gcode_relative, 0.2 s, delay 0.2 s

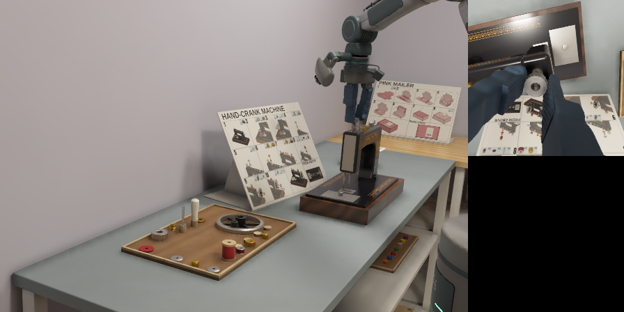R 336 -480 271, 0 1 -100, 78 63 0, 24. Base. Camera 498 1157 521, 10 -97 -23, -99 -11 5

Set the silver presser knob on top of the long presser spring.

G91 G1 X0.0 Y-5.4 Z0.1 A-0.2 B0.5 C-24.1 S21.4
